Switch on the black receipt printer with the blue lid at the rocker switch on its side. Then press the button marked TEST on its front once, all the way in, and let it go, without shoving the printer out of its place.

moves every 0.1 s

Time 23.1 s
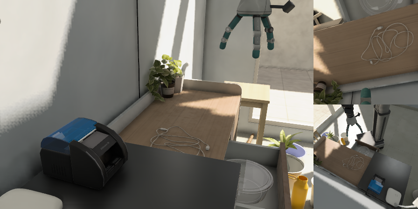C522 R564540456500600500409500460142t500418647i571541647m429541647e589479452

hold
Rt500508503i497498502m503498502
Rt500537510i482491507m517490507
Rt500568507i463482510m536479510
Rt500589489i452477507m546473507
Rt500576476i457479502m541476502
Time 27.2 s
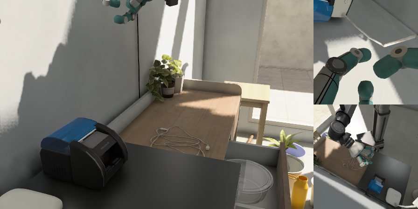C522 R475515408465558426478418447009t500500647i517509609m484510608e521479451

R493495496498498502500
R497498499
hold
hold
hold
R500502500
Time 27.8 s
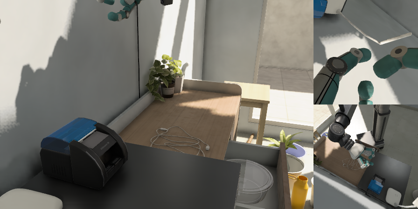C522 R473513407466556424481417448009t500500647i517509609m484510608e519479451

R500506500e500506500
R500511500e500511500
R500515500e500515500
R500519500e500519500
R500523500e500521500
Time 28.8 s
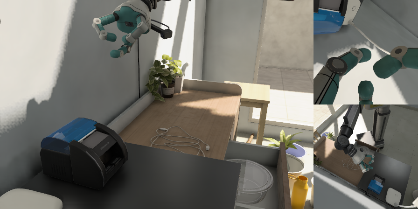C522 R473534407466557425480418446009t500500647i517509609m484510608e518498450

R500525501e500522500
R500525500e500522500
R500525500e500522500
R500525500e500522500
R500525500e500522500
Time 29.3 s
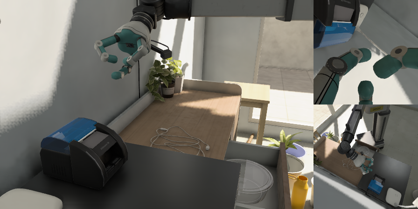C522 R473546407466557425480418446009t500500647i517509609m484510608e518510450

R500525500e500522500
R501525500e500522500
R501525500e500522500
R500525500e500522500
R500525500e499522500
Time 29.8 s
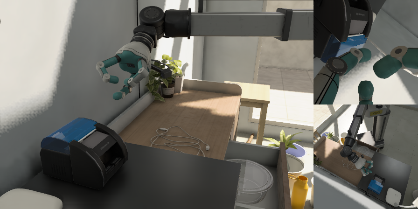C522 R473559407466557425480418446009t500500647i517509609m484510608e518523450

R500526500e499522500
R500525500e500522500
R500525500e500522500
R500526501e500522500
R500525501e500522500
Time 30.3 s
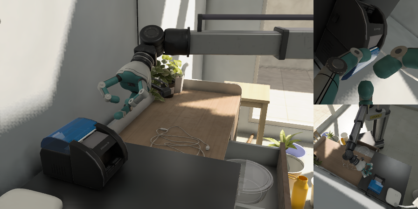C522 R473572407466557425480418446009t500500647i517509609m484510608e518535450

R500525500e500522500
R501525500e500522500
R501524500e500522500
R500522500e500522501
R500518500e500521502
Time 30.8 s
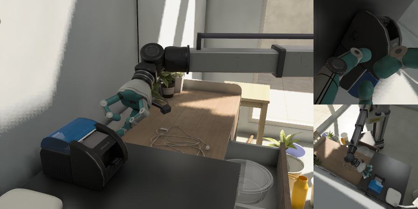C522 R473583407466557425480418447009t500500647i517509609m484510608e519548451

R500512500e500515501
R500507500e500508500
hold
hold
hold
R499503500502500499500
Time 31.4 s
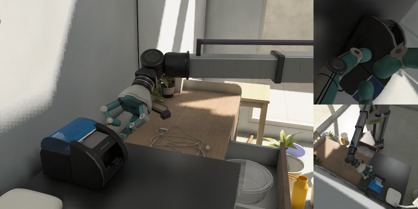C522 R473587407466556424481417448009t500500647i517509609m484510608e519552451

R497508499504500498500
R495512497507501497500
R493514496508501497500
R492512494507500497500
R492509493506500497500
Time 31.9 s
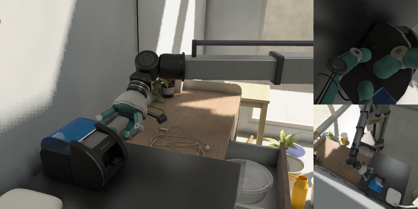C522 R470592406468565431477424440009t500500647i517509609m484510608e514552446

R494506493
R496503495502500499500
R497503496
R496502495502500500500
R497501496501500500500
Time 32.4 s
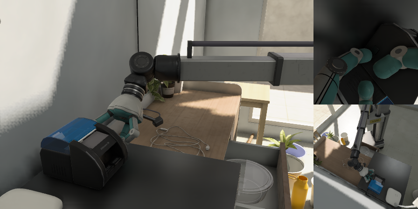C522 R468595404470569434475428436010t500501646i517509609m484510608e511552442

hold
hold
R504498503500500502500
R508497507500500505500
R514495509501500509500
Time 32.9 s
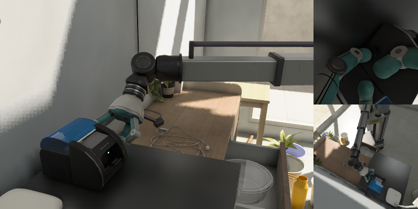C522 R468595404468569434476427436009t500500647i517509609m484510608e514552443

R517494507503500512500
R520494503505500515500
R520495498507501516500
R520496494508501516500
R518496492509501516500
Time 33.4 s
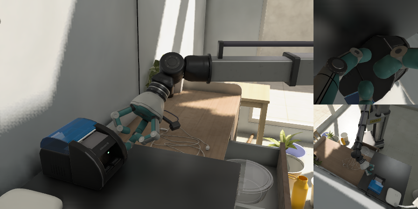C522 R478592405450564442495431428009t500500647i517509609m484510608e534552439

R516495491510501515500
R515495490511501514500
R513495488512501514500
R511496487513501513500
R508497487514502512500
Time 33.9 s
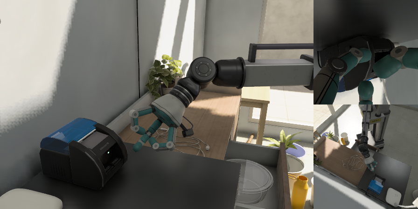C522 R485589400433560456510449414009t500500647i517509609m484510608e551552427

R505497486515502511500
R503497484515502510500
R501497484515502509500
R499497484516502508500
R496497484517503508500
